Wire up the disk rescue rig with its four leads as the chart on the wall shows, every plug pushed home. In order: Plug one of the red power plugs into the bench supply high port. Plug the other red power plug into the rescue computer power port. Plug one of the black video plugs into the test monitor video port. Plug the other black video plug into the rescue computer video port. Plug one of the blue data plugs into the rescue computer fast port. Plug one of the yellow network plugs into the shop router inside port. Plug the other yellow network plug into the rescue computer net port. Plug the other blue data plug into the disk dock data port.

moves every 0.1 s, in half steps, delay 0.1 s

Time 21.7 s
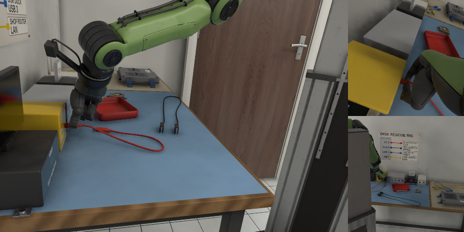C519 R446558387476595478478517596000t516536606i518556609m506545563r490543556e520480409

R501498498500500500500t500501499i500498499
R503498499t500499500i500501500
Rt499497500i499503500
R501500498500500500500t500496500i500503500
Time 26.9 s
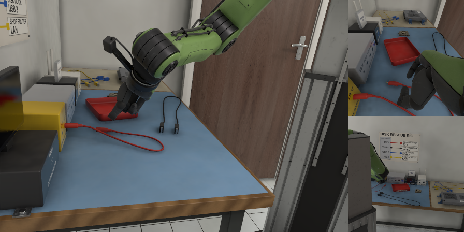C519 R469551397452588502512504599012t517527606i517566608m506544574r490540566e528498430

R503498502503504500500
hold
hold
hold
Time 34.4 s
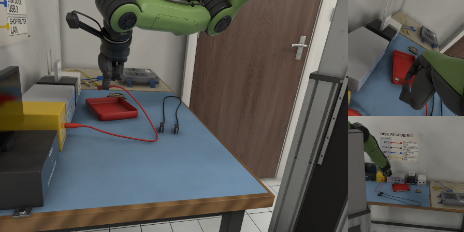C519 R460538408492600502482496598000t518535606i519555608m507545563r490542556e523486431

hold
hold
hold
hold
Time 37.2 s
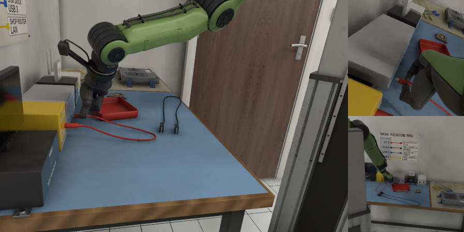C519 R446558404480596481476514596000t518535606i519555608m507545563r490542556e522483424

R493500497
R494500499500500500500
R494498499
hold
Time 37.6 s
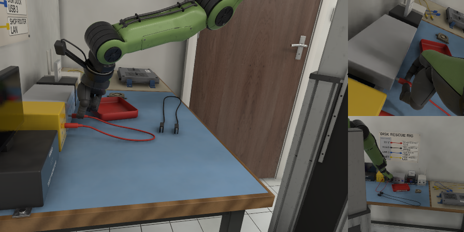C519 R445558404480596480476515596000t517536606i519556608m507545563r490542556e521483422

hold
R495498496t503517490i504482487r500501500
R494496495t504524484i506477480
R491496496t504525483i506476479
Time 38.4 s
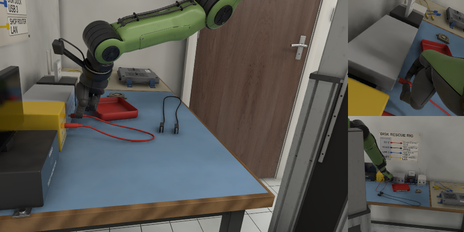C519 R444558403480596480476515596000t517536606i519556609m507545563r490543556e521482421

R486498491
R486496491
R485494491
R484494492
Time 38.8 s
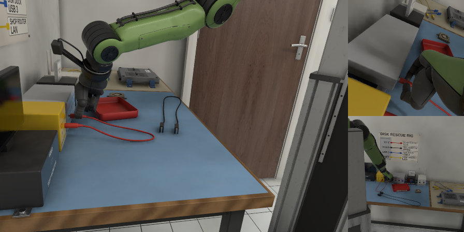C519 R443558403481596480477516596000t516537606i519556609m507545562r490543556e520482420

R481492493
R481494493
R483498494
hold
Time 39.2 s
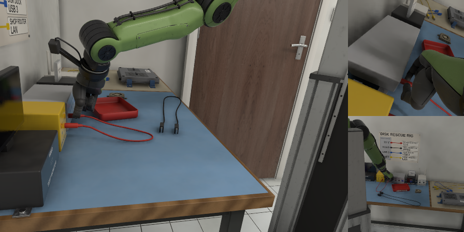C519 R442558403481596479477516596000t516537606i519556609m507545562r490543556e519481419

R486496491
hold
hold
R495498496t503513492i503485490
R502500496t501500500i500499500
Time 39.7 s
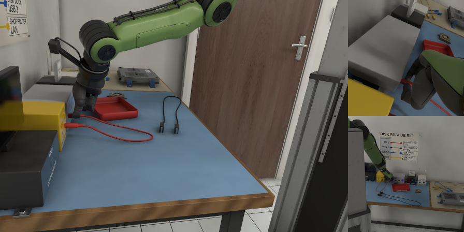C519 R442558403481596479477516596000t516537606i519556609m507545562r490543556e519481419

R503500497t500498500i500501500
R502500496501500498500t499497500i499503500
Rt499496500i499503499
Rt500492500i499508499m500499503r500499502
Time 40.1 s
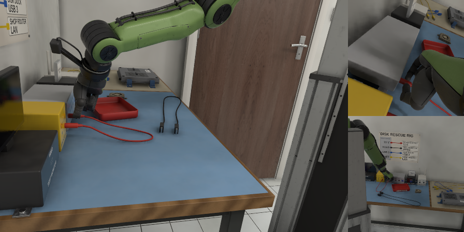C519 R443558403480596479476516596002t516535606i518558609m507545562r490543556e520482420

R502500501t501494500i499508499m500499507r500498506
Rt501497500m500498507r500497507
R501498503t501500500i500501499m500499507r500498506
R503490504502500501500i500499500m500500505r500499504
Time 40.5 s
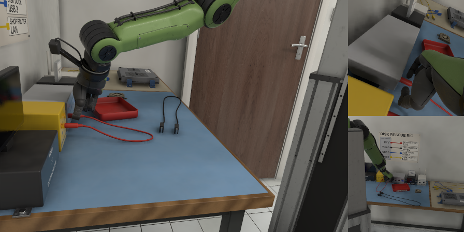C519 R443558403481596480476516596012t517528606i517567608m507543569r490540562e520482420

R507480503504500502500r500500503
R512476503504500502500m500501502
R514472502504500502500
R524456505506502505500
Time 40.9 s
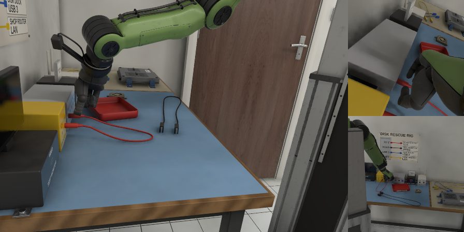C519 R444555403480596482476513596011t517528606i517566608m507543573r490540566e521482423

R532442508508502506500
R525458507
hold
hold
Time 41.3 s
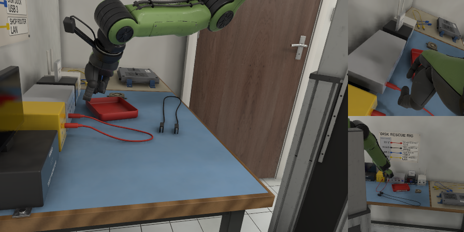C519 R449545405476596486477508597011t517529606i517566608m507544574r490540566e524483431

hold
R501500498500500500500
hold
Rt501499501i500501502
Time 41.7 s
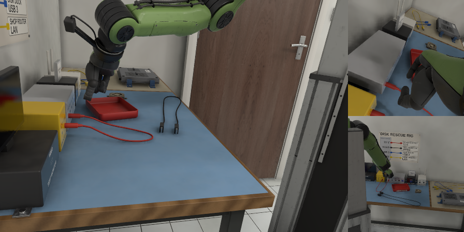C519 R449545405476596486477508597011t517529606i517566608m507544574r490540566e524483431

Rt501493509i498509511
R498500499t501479517i497523517
Rt500469516i498532513
Rt498468508i500526505
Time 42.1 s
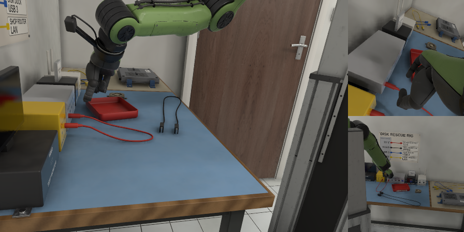C519 R449545405476596486477508597024t518521616i515577620m507544574r490540566e524483431

Ri501516499
Rt498490498
hold
hold
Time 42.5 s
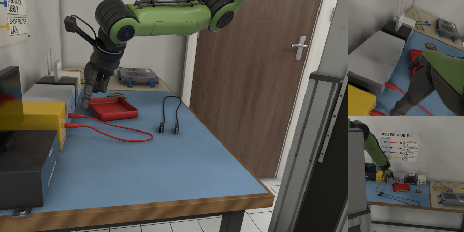C519 R449545405476596486477508597070t516489623i515605624m507544574r490540566e524483431

Rt499499500
hold
hold
hold
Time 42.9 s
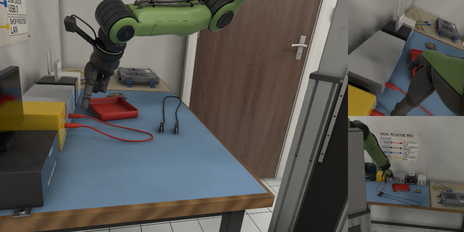C519 R449545405476596486477508597072t515488623i515605624m507544574r490540566e524483431

R515490505504488502500t500512501i500492501
R530482512506474505500i500488501
R543480516506460507500t500511501i500488501
R548486511503452508500t500512500i500493499
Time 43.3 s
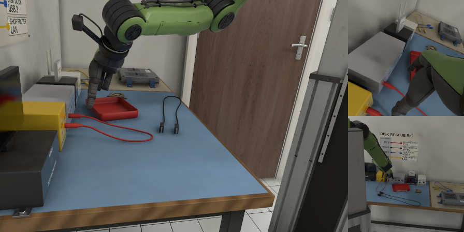C519 R452543406476596486468506595058t515497624i515597626m507544574r490540566e526484437

R546496506500446509500t500513500i500491499
R539506502496446509500t500512500i500490500
R536512499492446507500t500511500i500488500
R535512496490448507500t500510500i500488500
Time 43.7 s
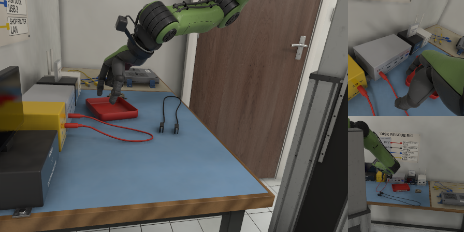C519 R462542407477594476432502573036t515512624i515583626m507544574r490540566e535478460

R530508496492458503500t500509500i500488500
R525506498495470502500t500509500i500488500
R514504498496482500500t500509500i500495500
Rt500508500i500494500
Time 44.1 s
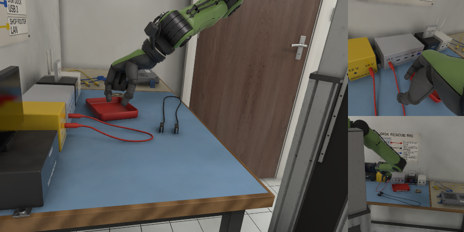C519 R468543407483593466415503553020t515522625i515570626m507544574r490540566e536472468

Rt500504500i500496500
Rt500503499i500495499
Rt500502500i500498500 B499500499
Rt500501500 B492500492
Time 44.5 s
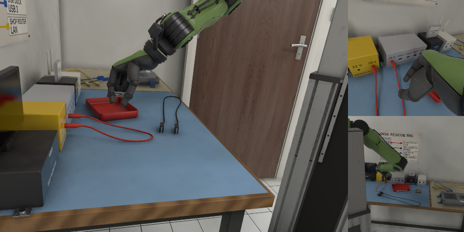C519 R468544406484592465413504550010t515529624i515564626m507544574r490540566e536472469

B482500482
B477500478
B484500486
hold
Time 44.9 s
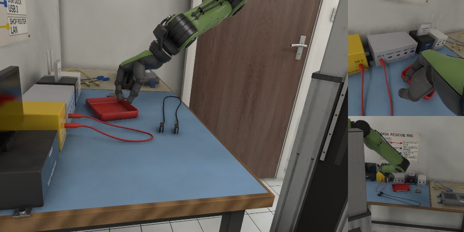C519 R473544419482592466416504554008t515530624i515563626m507544574r490540566e544472479

hold
R494504489503500499500
hold
hold
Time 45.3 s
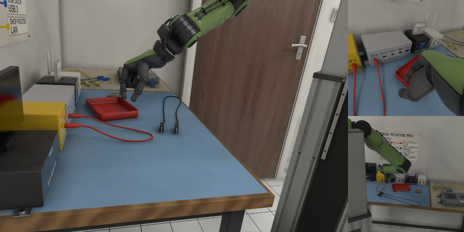C519 R473544419482592466416504554008t515530624i515563626m507544574r490540566e544472479

hold
hold
hold
R499502497
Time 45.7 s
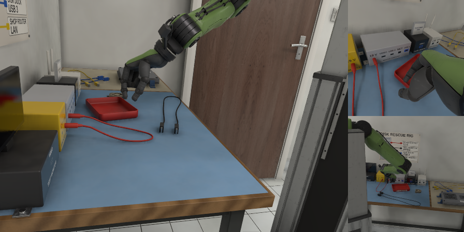C519 R473544420482592466416504554008t515530624i515563626m507544574r490540566e544472479

R502512501e500514500
R501528503e500528500
R500538500e499538502
R501534498e499534502
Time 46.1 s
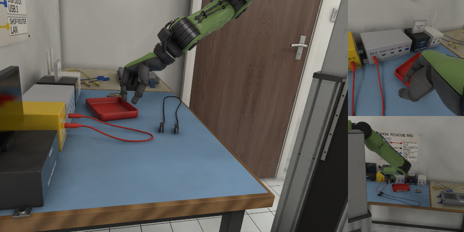C519 R473548420482592466416504554008t515530624i515563626m507544574r490540566e544477478

R501520498e499520502
hold
hold
hold
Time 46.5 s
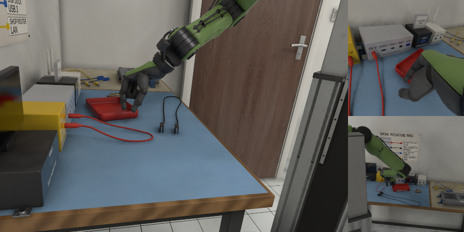C519 R473551420482592466416504554008t515530624i515563626m507544574r490540566e544480479

hold
R503490493497490503500
R510482487492476503500
R518484492490464503500
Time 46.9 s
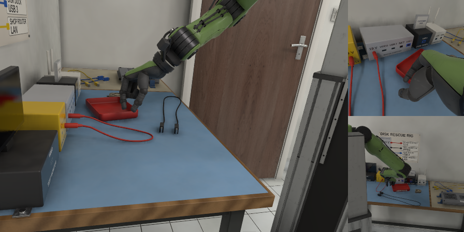C519 R473551419482592465415504552008t515530624i515563626m507544574r490540566e543478479

R524490499489456500500
R527494507488454497500
R530500512488456493500
R533502515487458488500
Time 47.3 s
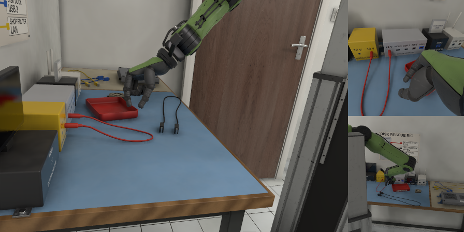C519 R479548418496588453402507520008t515530624i515563626m507544574r490540566e538462489

R536500517486460486500
R539500520486464481500
R541502525486468481500
R538504528488476482500
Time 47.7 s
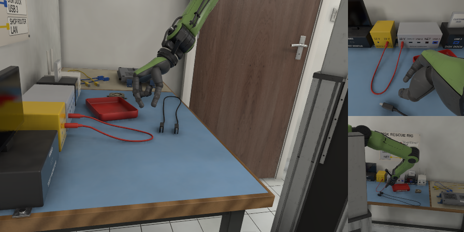C519 R488548422520582447402518492008t515530624i515563626m507544574r490540566e532451491

R530504527493486486500
R517502518497492492500
R506500507
hold
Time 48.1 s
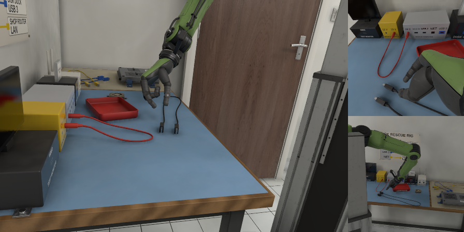C519 R494549426532577445405525481008t515530624i515563626m507544574r490540566e532449491

hold
hold
hold
R501500498
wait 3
R523496460499500508500
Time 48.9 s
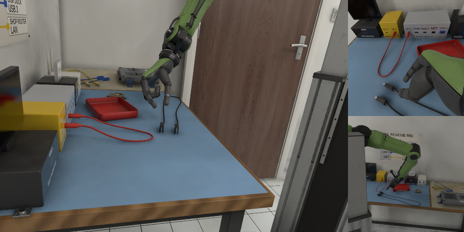C519 R494549426532578445405525481008t515530624i515563626m507544574r490540566e532449491

R540492428500498515500
R533492444501498513500
R515496480
hold
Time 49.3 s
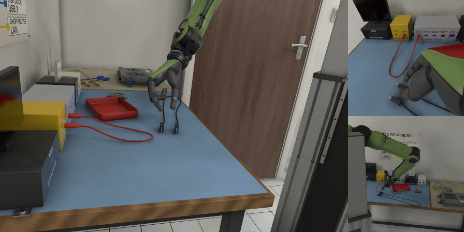C519 R499548417526580446404518480008t515530624i515563626m507544574r490540566e536454492

hold
B500500499
B500500489
B500500472
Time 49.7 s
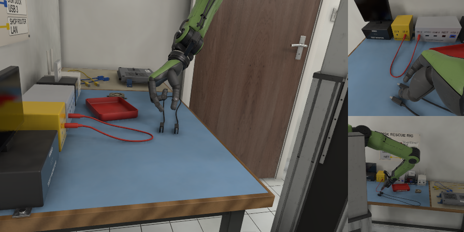C519 R499548416526580446404518480008t515530624i515563626m507544574r490540566e537454492

B500500456
B500500452
R499500502 B500500460
B500500477
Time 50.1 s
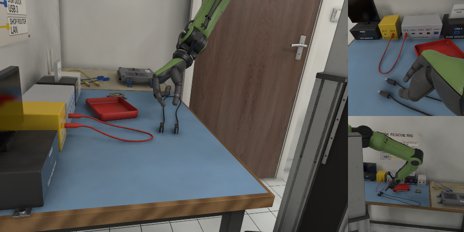C519 R500548430520580443402518490008t515530624i515563626m507544574r490540566e545454501

hold
R501498496
hold
hold
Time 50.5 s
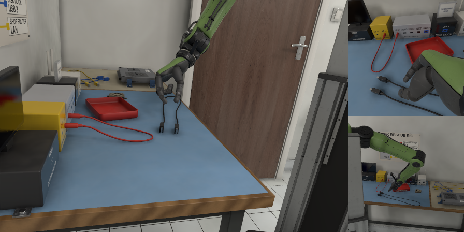C519 R501548434518580443402518494008t515530624i515563626m507544574r490540566e549454504

hold
R517502473505506505500
R531504450510512511500
R526502459508510508500
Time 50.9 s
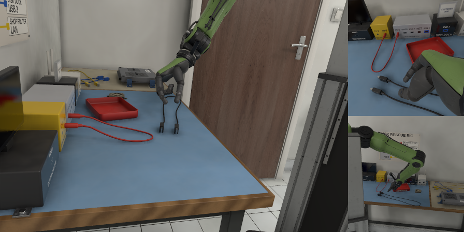C519 R502548433516581443401517496008t515530624i515563626m507544574r490540566e551456504

R512500484
R500500498
hold
hold
